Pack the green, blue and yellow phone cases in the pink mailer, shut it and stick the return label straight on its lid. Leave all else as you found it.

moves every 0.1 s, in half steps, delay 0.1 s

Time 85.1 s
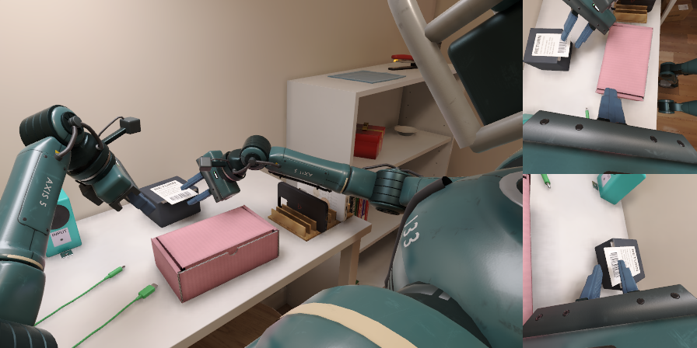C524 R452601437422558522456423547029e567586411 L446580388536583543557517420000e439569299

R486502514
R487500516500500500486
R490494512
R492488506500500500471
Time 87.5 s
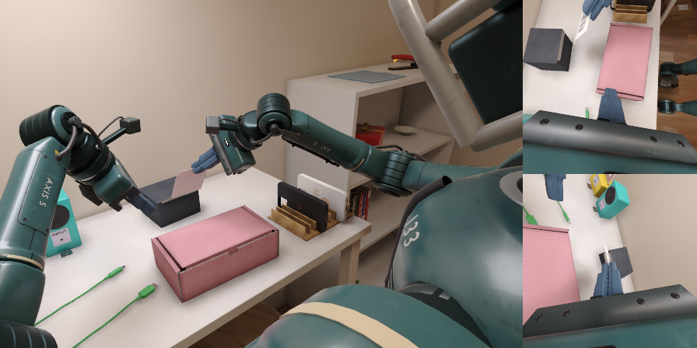C524 R464575416425560528460425553000e569578415 L446580388536583543557517420000e439569298

R548512425500504497500e508524496
R546516431
R538514441
R523510465498500499500
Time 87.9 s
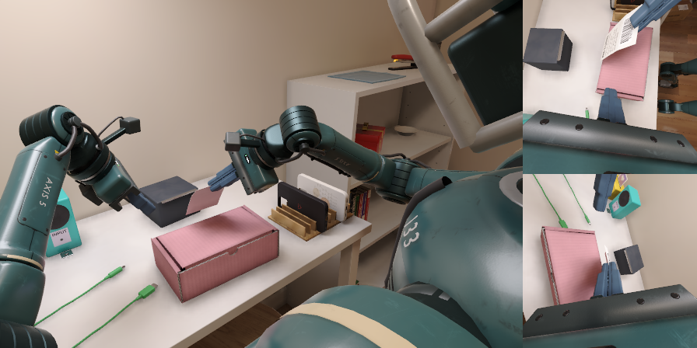C524 R475577400427561530461426555000e572582415 L446580388536583543557517420000e439569299

hold
hold
R498500499
R497500500 L502502501
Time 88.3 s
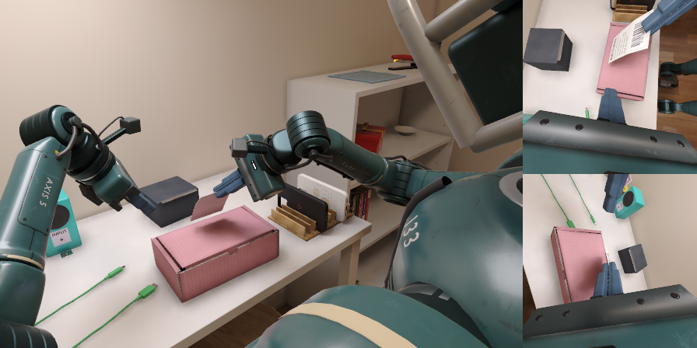C524 R477578397427562529460427555000e572583415 L446580388536583543557517420000e439569299

R491506511 L507510513
R484512520 L513518526
R486518520 L516522531
R492522509 L518522532
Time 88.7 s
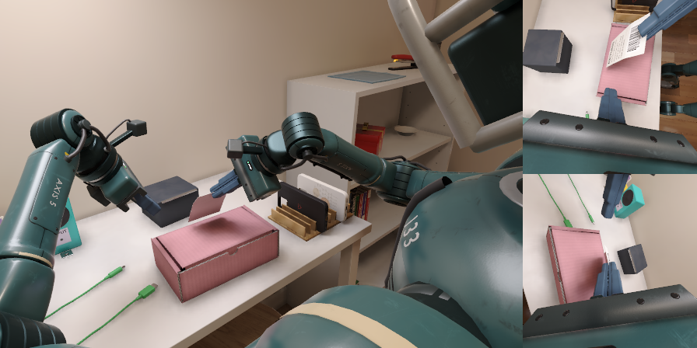C524 R474580400427562529460427555000e572583415 L448583392536583543557517420000e440570301

R505524494 L518522532
R514526480 L518522532
R517528475 L518522532
R516534477 L518522532
